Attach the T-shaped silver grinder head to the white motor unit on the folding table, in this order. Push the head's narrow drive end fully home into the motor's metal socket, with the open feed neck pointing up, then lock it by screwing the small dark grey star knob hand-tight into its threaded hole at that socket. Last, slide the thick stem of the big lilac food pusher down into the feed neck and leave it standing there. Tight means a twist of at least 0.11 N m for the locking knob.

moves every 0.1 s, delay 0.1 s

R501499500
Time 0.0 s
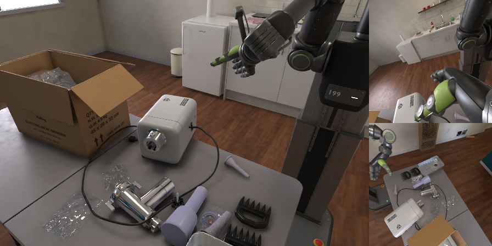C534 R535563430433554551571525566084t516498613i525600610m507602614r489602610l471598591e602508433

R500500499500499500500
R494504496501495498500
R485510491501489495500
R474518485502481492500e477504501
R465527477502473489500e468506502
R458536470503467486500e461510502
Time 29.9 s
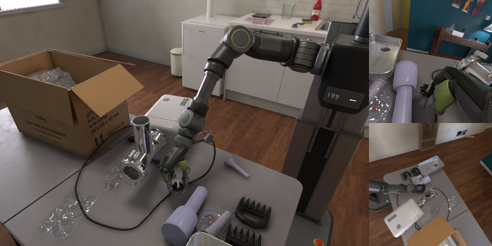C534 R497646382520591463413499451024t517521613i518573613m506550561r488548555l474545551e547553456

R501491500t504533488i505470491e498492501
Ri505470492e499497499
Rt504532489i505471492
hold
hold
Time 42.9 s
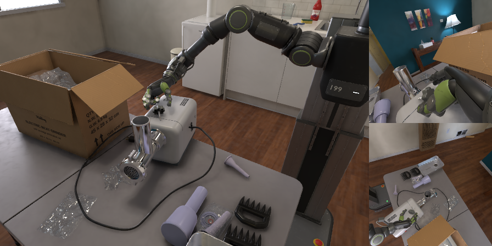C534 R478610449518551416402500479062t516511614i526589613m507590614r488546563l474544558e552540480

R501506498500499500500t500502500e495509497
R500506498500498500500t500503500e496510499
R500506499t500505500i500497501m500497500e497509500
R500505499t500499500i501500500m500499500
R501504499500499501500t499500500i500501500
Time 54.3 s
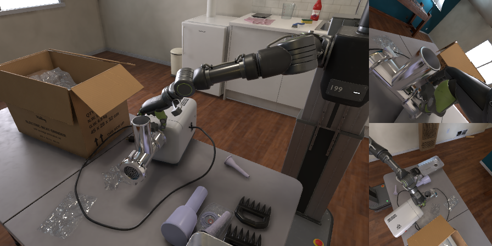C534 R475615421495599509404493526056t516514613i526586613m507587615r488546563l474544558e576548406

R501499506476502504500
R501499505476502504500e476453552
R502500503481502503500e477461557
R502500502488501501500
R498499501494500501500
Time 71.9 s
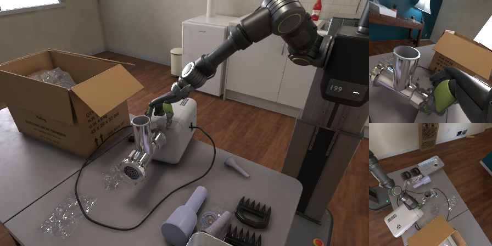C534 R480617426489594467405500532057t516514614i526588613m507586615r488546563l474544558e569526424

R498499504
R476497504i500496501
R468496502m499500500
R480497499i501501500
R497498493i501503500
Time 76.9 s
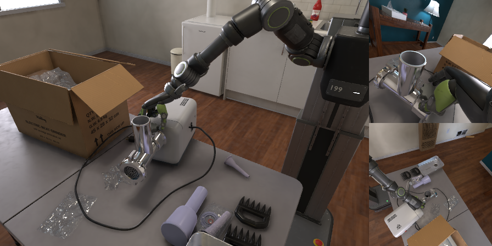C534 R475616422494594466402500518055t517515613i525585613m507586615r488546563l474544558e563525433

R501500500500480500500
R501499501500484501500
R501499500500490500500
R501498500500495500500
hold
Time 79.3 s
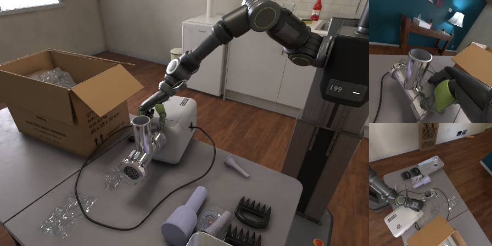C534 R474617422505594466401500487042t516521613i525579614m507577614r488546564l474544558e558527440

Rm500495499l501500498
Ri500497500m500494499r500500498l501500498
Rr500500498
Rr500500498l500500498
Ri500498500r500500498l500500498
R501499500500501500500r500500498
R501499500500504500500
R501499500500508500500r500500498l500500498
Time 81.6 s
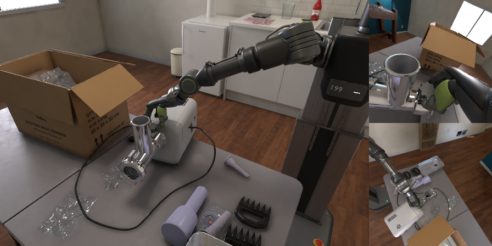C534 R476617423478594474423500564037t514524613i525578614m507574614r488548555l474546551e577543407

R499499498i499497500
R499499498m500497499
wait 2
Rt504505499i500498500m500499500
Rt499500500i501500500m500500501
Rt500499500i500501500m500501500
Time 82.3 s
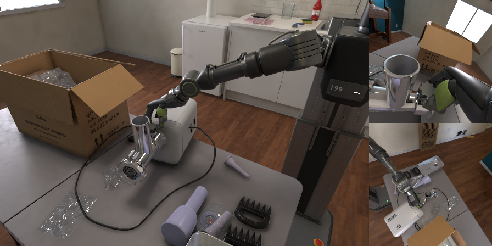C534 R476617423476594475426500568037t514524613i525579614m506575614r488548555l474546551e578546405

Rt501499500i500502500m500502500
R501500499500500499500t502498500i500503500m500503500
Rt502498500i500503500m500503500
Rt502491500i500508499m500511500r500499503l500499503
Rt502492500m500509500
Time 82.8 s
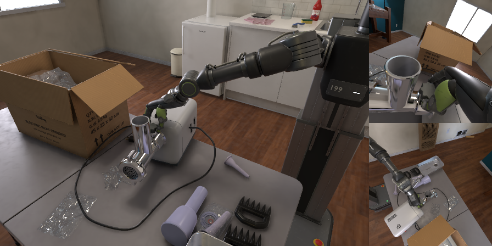C534 R475617422477594475427500568044t514520613i526582614m506578614r488548555l474546551e578546405

Ri500504499r500499506l500499505
Rt501498500i499500500l500500503
Ri500499500l500500502
R501499500r500500503l500499503
hold
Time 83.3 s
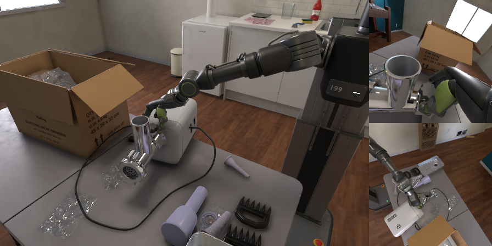C534 R475617422477594475427500568058t516513613i525588613m506587614r488546561l474545556e578546405

hold
hold
Re497490505
Re493482510
Re492478513
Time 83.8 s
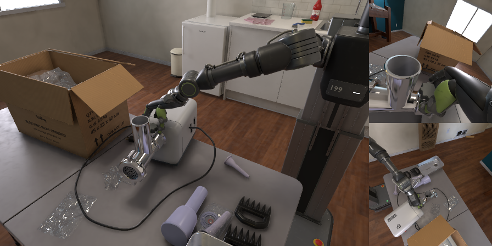C534 R475617422477594475427500568058t516513613i526587613m506587614r488546563l474543558e577545406

Re492481513
Re493483513
Re493486512
Re494488511
Re494489511
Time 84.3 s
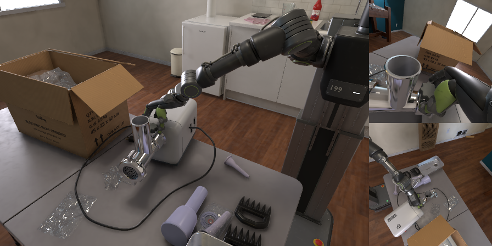C534 R475617422477594475427500568058t516513613i526587613m506587614r488546563l474543558e574536412

Re494491510
Re495491510
R501497501
R502492501
R503485503e502489506
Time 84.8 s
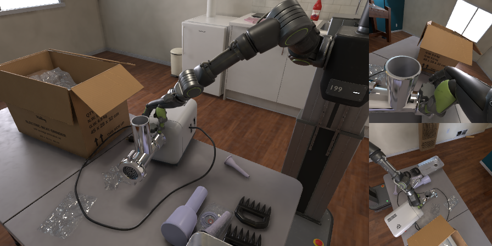C534 R475616422477594475427500568058t516513613i526587613m506587614r488546563l474543558e571532417

R503477504e505484509
R505471504
R508468503
R516469499
R526472491
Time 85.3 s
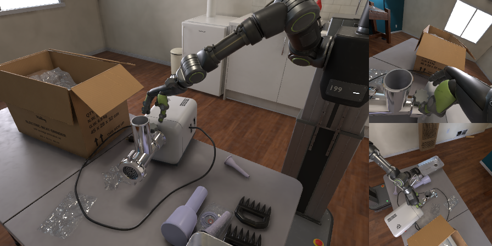C534 R477604424477594475427500568058t516513613i526587613m506587614r488546563l474543558e575524420

R532480481499498500500
R531492469497496499500
R525505460495495498500
R519514453493493497500
R516519450493492497500e498502498
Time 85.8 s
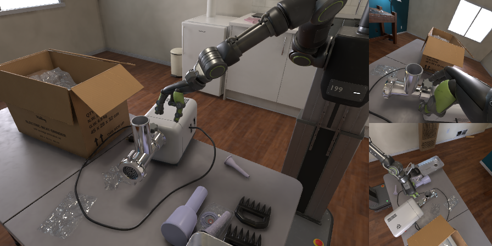C534 R491599411480593469423504564058t516513613i526587613m506587614r488546563l474543558e588518418

R515519448492491497500e495504498
R515519448493491497500e494507495
R514518448493492497500
R513518449492492497500
R513518453492492498500
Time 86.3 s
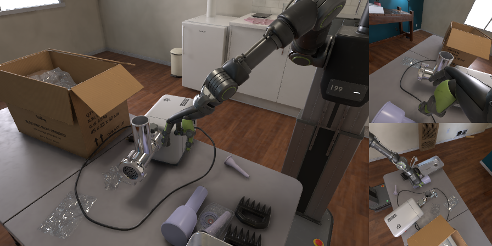C534 R498609384490589456415516551058t516513613i526587613m506587614r488546563l474543558e586521415

R511515460493493498500
R508510472496495499500
R506505483498497499500
hold
R502499498499500500500
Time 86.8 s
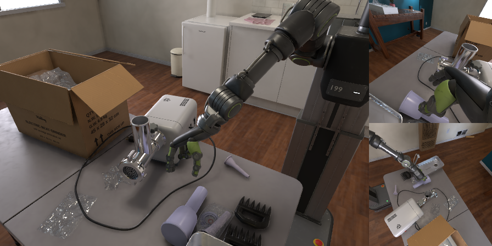C534 R502616368497586448412522542058t516513613i526587613m506587614r488546563l474543558e583526412

hold
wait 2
Rt500497501i500504500m500502500r500500501
Rt500488500i500513497m500509499r499499511l500500504
Rt500478497i499520492m500518496r498514534l499504519
Rt501477495i499523488m500521494r498548541l496528535
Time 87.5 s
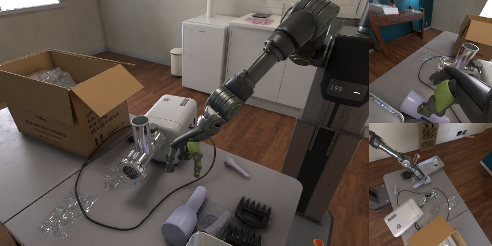C534 R502616368497585448412522542071t516506614i526595611m506592614r488545570l474543561e583526412

Rt500480494m500521492r500567525l492557525
Ri500510492m500515493r501557504l493560505
Ri500504496m500508496r503530493l495542487
Ri500502499r502511495l500517488
hold
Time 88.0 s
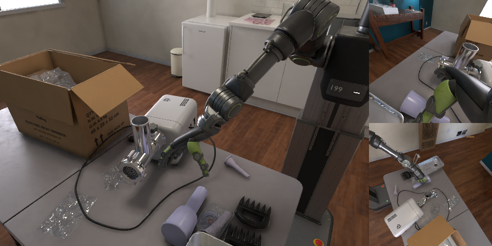C534 R502616368497585448412522542084t516483608i525615600m507616605r488613602l466604586e583526412

R502503500r500502499l501503497e500504501
R502510500e500511501
R501518501e500519500
R501524500e499523499
R501527500e499525498
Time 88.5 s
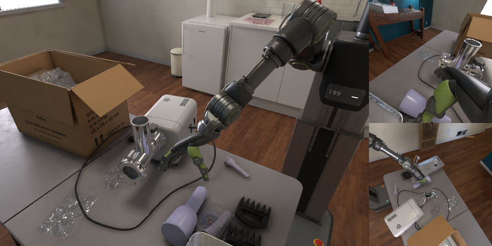C534 R502621368497585448412522542084t516482607i525616600m507617605r489617600l467610580e583530413

R501523500e499523499
R501521500e500522500
R502520500e500521500
R502520501e500521500
R501519501e501520500
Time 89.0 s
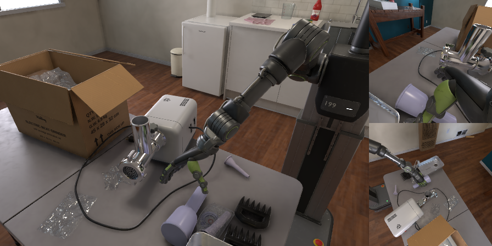C534 R502632368497585448412522542084t516482607i525616600m507617605r489617600l467611580e582542412

R501517500e501520501
R501511500e502516502
hold
hold
hold
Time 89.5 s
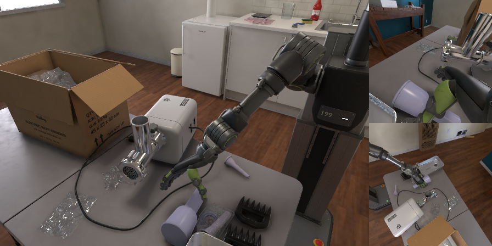C534 R502639368497585448412522542084t516482607i525616600m507617605r489617600l467611580e583550413

hold
hold
R501504497t500502500i500497502m500499501r500498501l501498502
R501509495t501505500i500494504m500495503r500495504l502495504
R501516491i500494504
R501522487t500505501i500494504m500495504r500495503l501496504
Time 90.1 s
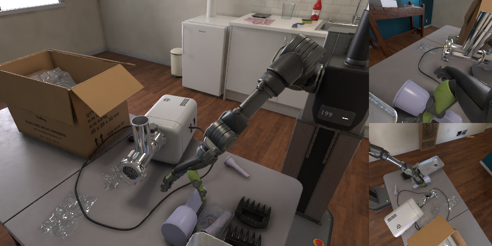C534 R502641367497585448412522542084t516485607i525613602m507616606r489615602l468608582e583552412

R501525485t500505502i500495503m500496503r500494504l501496503
R500524485m500496503
R500521487t500502501i500499500m500499500r500497502
R501517489t500509502i500495502m500497501
R501514491t500500501i500500501m500499501
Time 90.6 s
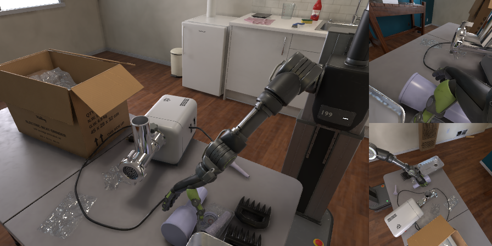C534 R502653360497585448412522542084t516491609i525606606m507609610r489608607l470602587e581563406

R501512492t500507501i500498501m500498501
R501509494t500520502i500491503m500494502
R501505497t500498500i500501499m500500501
R501501499t500492499m500501500
Rm500503499
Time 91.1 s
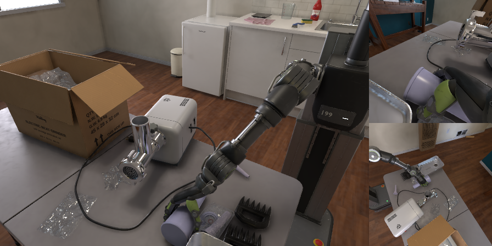C534 R502659357497585448412522542082t516505612i525600609m506605612r489607607l470602587e581569404

hold
hold
hold
Rt500504503i500495503m500495503r500494503l501495504
Rt500510503i500490505m500489503r500489504l502492506
Rt500512502i500488505m500487502r500488504l502491506
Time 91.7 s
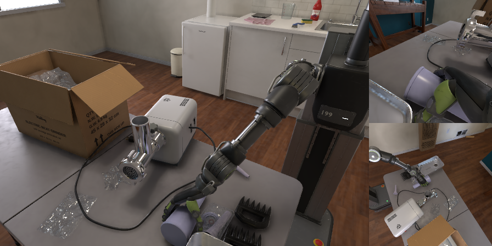C534 R502659357497585448412522542084t516493611i525605607m507607612r489607607l470602588e581570404

Rt500513501i500489504m500489501r500491502l501492504
R501499500t500506500i500503499m500489500r500491501l501494503
Rt500492499i500501500m500496501r500495500
Rt500508500i500492502m500498500
Rt501529498i499482503m500494500
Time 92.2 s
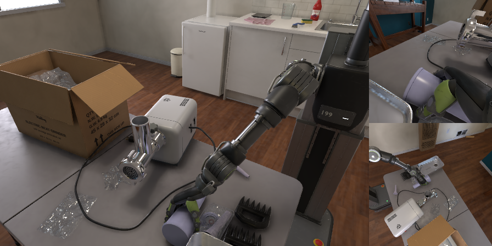C534 R502659357497585448412522542077t516502613i525598610m506591614r489591611l472589595e580570404

Rt503551493i499472502m500486499r500496500l500497501
Rm500486499
Rt506548490i499473501m500484498r500492500l500496502
Rt506548489
hold
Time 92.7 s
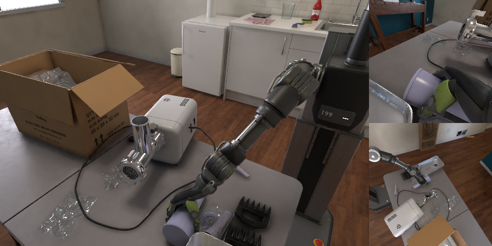C534 R502659357497585448412522542070t514505614i525592612m506589614r489589611l472586596e581570404

Rt507549490
hold
hold
R502493501
R502487502
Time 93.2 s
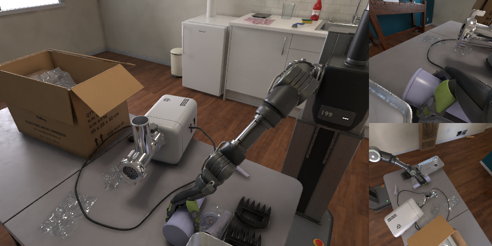C534 R502659357497585448412522542070t515504614i526592612m506588614r489587611l472583597e580570404

R503475503
R505465505
R505458505
R504457506499500500500
R499456505495501503500
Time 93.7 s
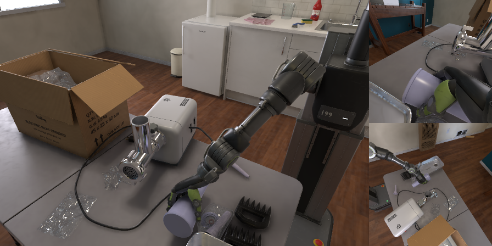C534 R503647359496585448412522542070t515504614i526592612m506588614r489587611l472583597e584560407

R494455504491503506500
R488454502485505509500t507549490i498475501r500494500
R484453501481506511500
R482452503480507513500
R482451506480508514500
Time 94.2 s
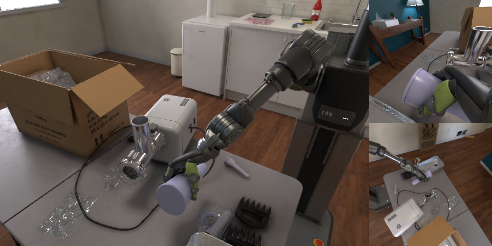C534 R498624359484572433412520543070t516504614i525592612m506588614r489586611l472583597e587547413

R483451510481508515500
R484451512482509515500
R485453515483510515500
R486452518483511516500e515500494
R488454521484511516500e512499496
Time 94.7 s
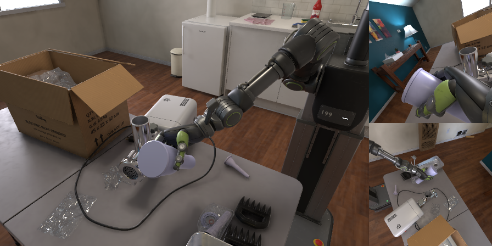C534 R488600364459540418414514550070t517504614i525592612m506588614r489586611l472583597e591542416

R489453524485511517500e506496502
R491455527486513517500e500492509
R493457530486514517500e496490513
R496458531487514517500e493488516
R498460532488514517500e495492510
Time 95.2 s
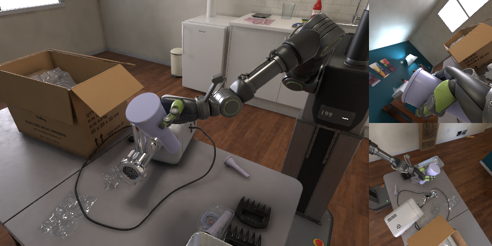C534 R481576376436504424424505564070t517504614i525592612m506588614r489586611l472583597e594539418

R501461534489516517500
R503463535489516517500e500499501
R501469533490515515500e493498507
R495475532492512512500
R485485528495508508500
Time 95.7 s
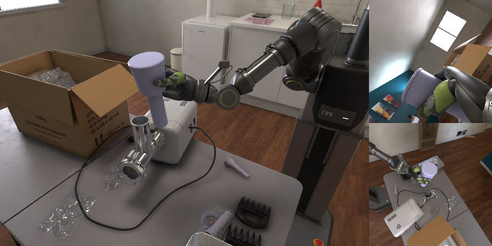C534 R481557394422470445442500582070t517504614i525592612m506588614r489586611l472583597e592536422

R478493523498504504500
R477502518
R480505515
R488508510
R495509505t504549490i498475501m500486499r500494501
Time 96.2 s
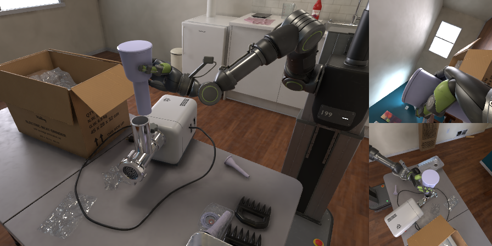C534 R470555405420463452449500586070t517504614i525592612m506588614r489586611l472583597e583539424

R500508501
R502505500
R502502500r500496500
hold
hold
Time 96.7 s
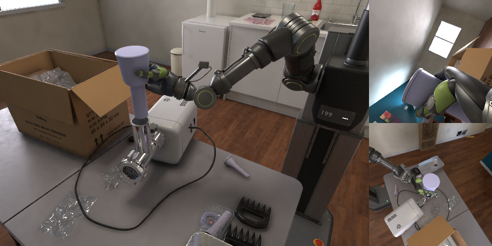C534 R469558407420463452449500586070t516504614i524592612m506588614r488586612l472583597e581540424

hold
hold
hold
R502498499
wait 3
R501501501498500501500
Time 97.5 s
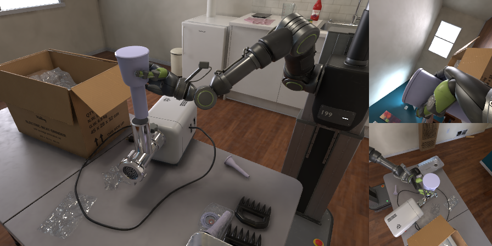C534 R469558406420463452449500586070t516504614i524592612m506588614r488586611l472583597e581540423

R500503501497500502500
R499506501497499502500
R499507500
R501509501
R502511500
